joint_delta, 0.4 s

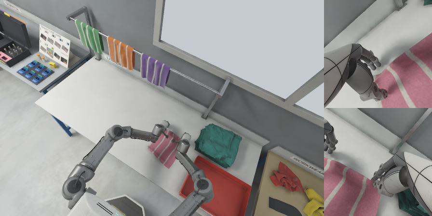R joints 82 39 -106 80 39 -38 98, 817 -119 77, 10 9 -99, 99 -1 10, 0, tips 19 52 131, 27 62 136, 5 60 134, -11 55 131. L joints 78 25 -103 63 45 -42 87, 837 63 30, 7 0 -100, -100 0 -7, 61, tips 12 -12 134, 25 -89 135, 7 -90 135, -12 -90 132. Torso joints 732. Base. Camera 165 -131 1461, 50 20 -84, 51 -85 11

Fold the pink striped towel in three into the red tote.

R500500500500500499500500t503530481i493473487m500491496r500500500 L493495500492494504501501t500500500i500500500m500500500r500500500
